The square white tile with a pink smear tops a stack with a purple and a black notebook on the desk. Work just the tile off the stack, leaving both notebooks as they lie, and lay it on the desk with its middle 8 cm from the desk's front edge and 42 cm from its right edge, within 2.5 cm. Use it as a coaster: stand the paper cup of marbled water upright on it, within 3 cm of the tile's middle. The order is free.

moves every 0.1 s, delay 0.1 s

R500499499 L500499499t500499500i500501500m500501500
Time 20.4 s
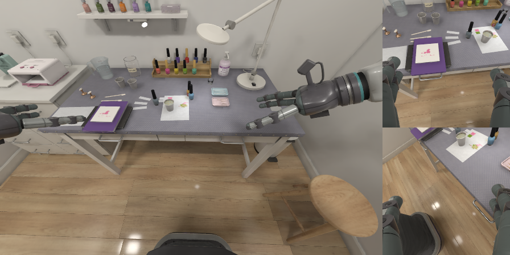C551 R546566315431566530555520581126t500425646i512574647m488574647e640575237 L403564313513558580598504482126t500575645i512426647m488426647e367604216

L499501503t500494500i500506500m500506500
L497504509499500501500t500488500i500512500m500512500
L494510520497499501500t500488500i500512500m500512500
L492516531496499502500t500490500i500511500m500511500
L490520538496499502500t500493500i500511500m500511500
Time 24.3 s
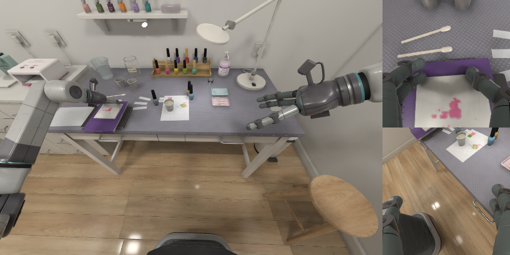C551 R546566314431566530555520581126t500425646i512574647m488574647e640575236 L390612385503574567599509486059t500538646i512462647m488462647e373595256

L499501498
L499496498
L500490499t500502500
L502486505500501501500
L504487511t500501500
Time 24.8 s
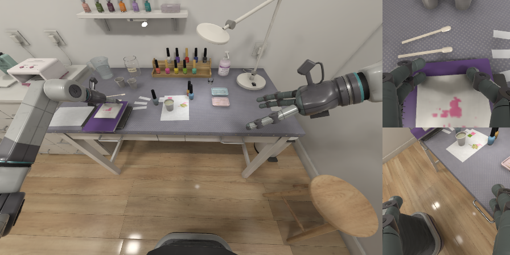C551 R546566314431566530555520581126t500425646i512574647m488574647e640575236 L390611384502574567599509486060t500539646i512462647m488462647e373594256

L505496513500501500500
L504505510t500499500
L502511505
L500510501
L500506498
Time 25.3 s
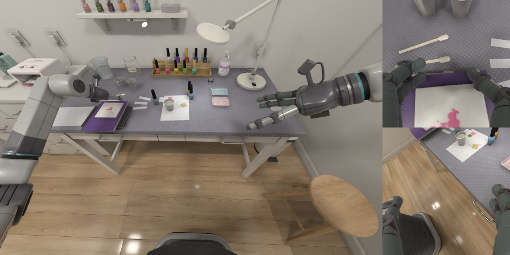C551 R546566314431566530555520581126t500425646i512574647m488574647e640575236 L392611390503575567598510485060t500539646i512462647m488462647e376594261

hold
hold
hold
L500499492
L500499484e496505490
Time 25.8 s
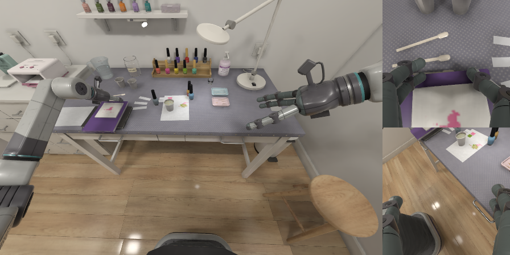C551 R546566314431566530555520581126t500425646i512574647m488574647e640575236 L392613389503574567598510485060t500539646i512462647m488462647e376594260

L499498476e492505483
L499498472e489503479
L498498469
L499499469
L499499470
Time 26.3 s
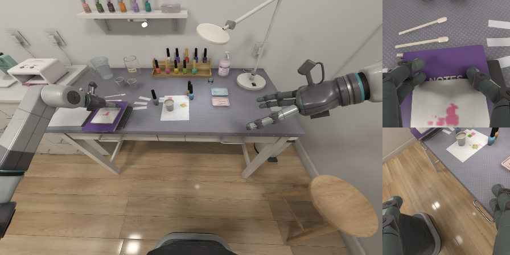C551 R546566314431566530555520581126t500425646i512574647m488574647e640575236 L392613376503574567598510485060t500539646i512462647m488462647e370595250

L499499471
L499499470e489496476
L500499471e490496477
L500499475e492496481
L499499479
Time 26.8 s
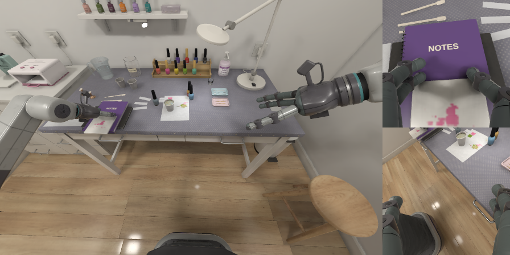C551 R546566315431566530555520581126t500425646i512574647m488574647e640575236 L391613362503574567598510485060t500539646i512462647m488462647e362593237

L500498488
L500499495
L500499499
Lm500501499
L500497499t500497500i500503500m500503500
L500490500500499498500t500495500i500505500m500505500
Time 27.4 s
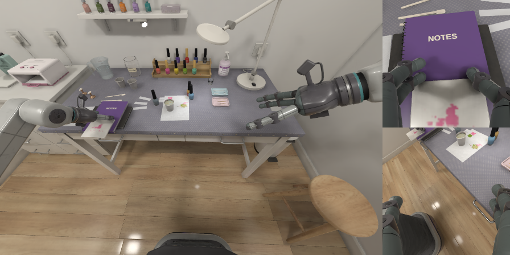C551 R546566315431566530555520581126t500425646i512574647m488574647e640575236 L391613358503574567598510485060t500539646i512462647m488462646e360591232

L499481500500499496500t500495500i500505500
L498471497500499492500t500495500i500505500m500505500
L497469491501498487500t500494499i500505499m500505499e499500498
L496477478501497481500t500481495i500515497m500515497e502510482
L494489465501497475500t500498500i500502500m500502500e508523467
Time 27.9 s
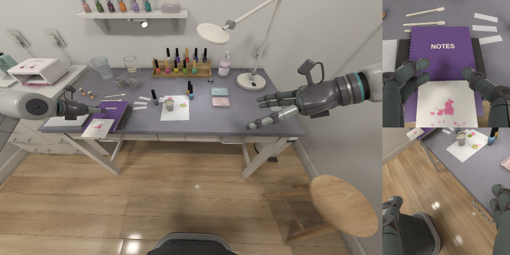C551 R546566314431566530555520581126t500425646i512574647m488574647e640575236 L390601356512573567599495488044t500530645i512470646m488469646e359589231

L491494457501497472500t500504501e516533460
L490497455501497470500e524538461
L491497455501496470500e530538463
L491497455501496470500e533535466
L492498456501496470500i500499500e535531470
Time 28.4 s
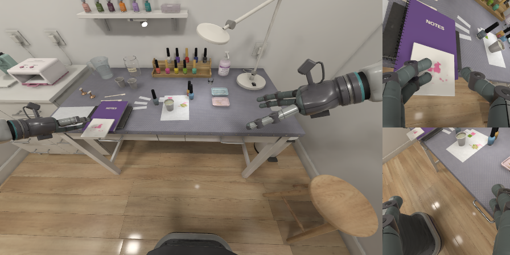C551 R546566314431566530555520581126t500425646i512574647m488574647e640575237 L387599334542558570584447493043t500531645i512471647m488471646e369606211

L493500459501497470500e535527474
L495505466501497471500e536524480
L495513474500497470500e537523486
L498521487501497470500
L499528498501496470500
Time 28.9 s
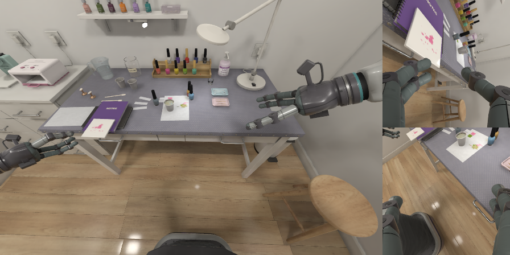C551 R546566315431566530555520581126t500425646i512574647m488574647e640576237 L383602317561529574546411497043t500531645i512470647m488470646e387620198

L501531503501496471500
L501531504501497473500
L501524503501498479500
L500514502500498486500
L500507500500499493500
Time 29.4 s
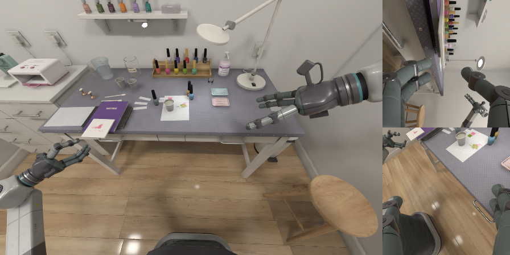C551 R546566315431566530555520581126t500425646i512574647m488574647e640575237 L383616318563499578502400497043t500531645i512470647m488470646e404629200

hold
L500499499500500500500
hold
L501499501t500498500i500503500m500502500
L503498507t500495500i500505500m500505500
L505498515i500505500
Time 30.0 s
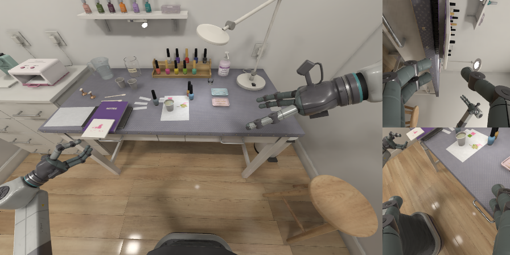C551 R546566315431566530555520581126t500425646i512574647m488574647e640575237 L384618319563496578498400497042t500530645i512471647m488471646e406630201

L508499522t500496500i500505500m500505500
L510499526t500496500i500505500m500505500
L509498524t500496500i500505500m500505500e500503519
L507499519t500496500i500505500m500505500e501503517
L504499510t500496500i500505500m500505500
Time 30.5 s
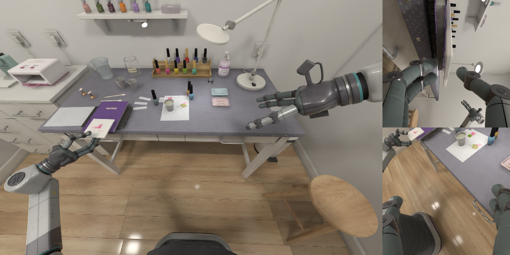C551 R546566315431566530555520581126t500425646i512574647m488574647e640575237 L388617331563496578498400497027t500523645i512479647m488479646e405631208

Lt500496500i500505500m500505500
Lt500496500i500505500m500505500
Lt500496500i500505500m500505500
Lt500496500i500505500m500505500
Lt500496500i500505500m500505500
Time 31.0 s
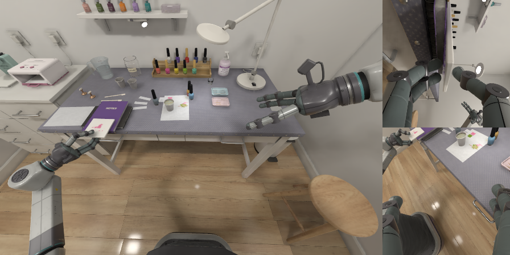C551 R546566314431566530555520581126t500425646i512574647m488574647e640575237 L388617333563497578498400497014t500517645i512486647m488486646e405631210

Lt500496500i500505500m500505500
Lt500496500i500505500m500505500
Lt500496500i500506500m500505500
Lt500498501i500500499m500499500
Lt500491496i500508496m500507496
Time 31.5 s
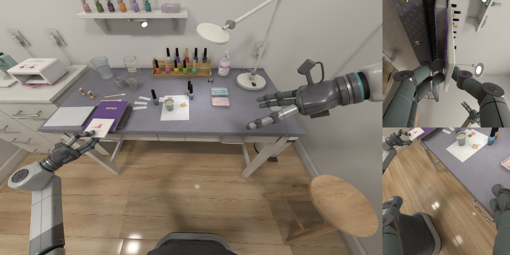C551 R546566314431566530555520581126t500425646i512574647m488574647e640575237 L388617333563497578498400497004t500513646i512491648m488491647e405631210

Lt500482490i500515492m500515492
Lt500476485i500521489m500521489
Lt500478487m500520490
Lt500478487
hold
L500497499
L501490500
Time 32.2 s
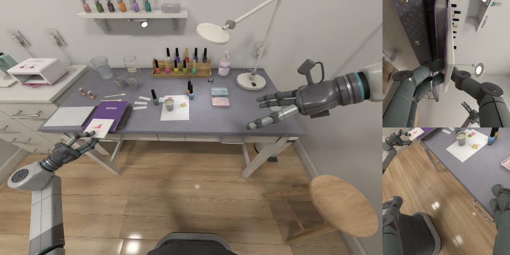C551 R546566314431566530555520581126t500425646i512574647m488574647e640575237 L388617333563497578498400497001t500510644i512492646m488492646e405631210

L501483500
L502478500
L503479500
L502486500
hold
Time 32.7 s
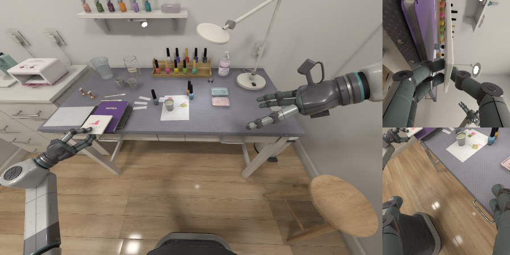C551 R546566314431566530555520581126t500425646i512574647m488574647e640575237 L389610333563497578498400498001t500510644i512492646m488492646e404630210

L500498499
hold
Rt500503500i500498500m500498500 L502497499
R499499499500501500500t500508500i500492500m500492500 L509496500
R498500500500502499500t500512500i500488500m500488500 L519494502
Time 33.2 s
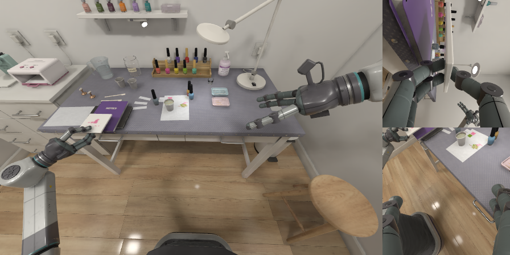C551 R546566314431566530555520581126t500426646i512573647m488573647e640575237 L390609333563497578498400497001t500510644i512492646m488492646e403630210

R497502501501504498500t500511500i500489500m500489500 L533490504500501500500
R496504502501506498500t500508499i500490499m500490499 L544486505500502500500e515505500
R494506503501508497500t500506500i500489500m500489500 L551486505e518505500
R493507504501510497500t500505500i500489500m500489500 L554486505501502500500e518505500
R492507505501510497500t500506500i500488500m500488500 L555489504501502500500e517504500
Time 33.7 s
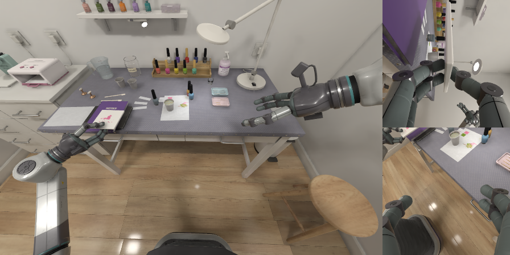C551 R544568316436568536562518576098t500441646i512556647m488556647e640575238 L407604335564497577498400498001t500510644i512492646m488492646e409632209

R491507505501510496500t500507500i500489500m500489500 L555491503500503499500e518504500
R491507505501511496500t500508500i500489500m500489500 L555494502e519504500
R491507505501511496500t500508500i500495500m500495500 L556497501501502500500e520504499
R491508505501511496500t500509500i500496500m500496500 L556500500501502500500e521504499
R491508506501511496500t500509500 L556501500500503500500e521503499
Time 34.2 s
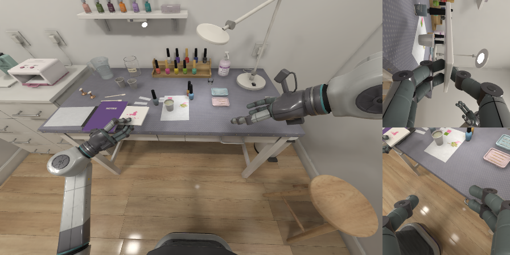C551 R540573320449571548576512563072t500451646i512540647m488540647e638575243 L436601337567497575497400498001t500510644i512492646m488492646e419634207

R491508505501510496500t500501500i500496500m500496500 L555502499e521502500
R491507505501510496500t500512498i500487498m500487498 L555501499500502500500e521502501
R491507505501511496500t500503500i500499500m500499500 L556502499501502500500e522501502
R491507505501511496500t500502500i500503500m500503500 L555501500501503500500e522501504
R491508505500510496500 L554501500e522500505
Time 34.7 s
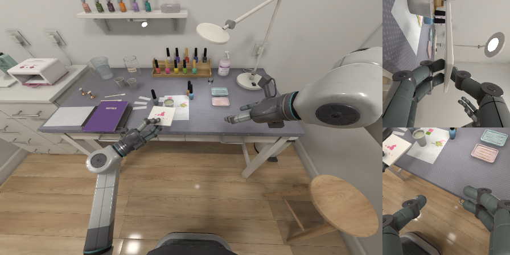C551 R536578323464573558588506548052t500463645i512532646m488532646e632576253 L466602337569497572497400498001t500510644i512492646m488492646e430635206

R490508505500510496500 L555501499500502500500e523500505
R490508506501511496500 L556503499500502500500e520499505
R490507505501511496500 L554505499500502500500e506500507
R490507505501510496500 L553510497500502500500e503500506
R490508506501510496500 L550516495e498501506
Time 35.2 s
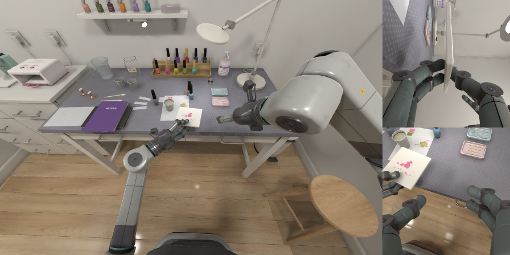C551 R532583327481575564595499530060t500461646i512538646m488538646e623578264 L495605337572497569497400498001t500510644i512492646m488492646e440635208

R491508506501510496500 L550522494e501501505
R491507505501510497500 L545525493e495501508
R492505504501509497500 L537525493e489501511
R493504503500507497500e488495513 L528524494e491501510
R495503502500505498500e494491509 L514519497e497501506
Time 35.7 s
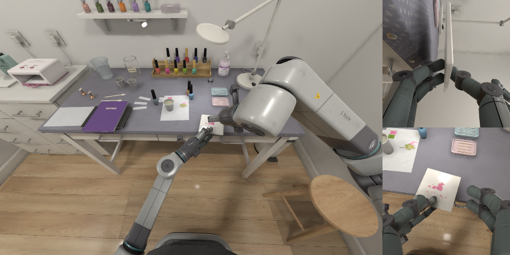C551 R528587330497574567599493512060t500461646i512538646m488538646e614580272 L520617334573497569497400498001t500510644i512492646m488492646e438635211

R497502501501503499500e497491506 L505514498e498500503
R498500500 L499507499e498500502
hold
hold
hold
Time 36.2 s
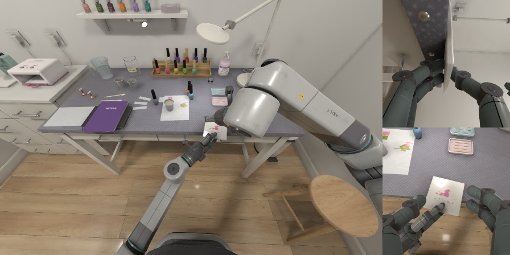C551 R527589331502574567599491508060t500461646i512538646m488538646e612576275 L524624334573497569498400498001t500510644i512492646m488492646e436636212

hold
R499498499
R499497498
L499497500
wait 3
Lt500488495i500511496m500510496
R499498499 Lt500501500i500501500m500501500
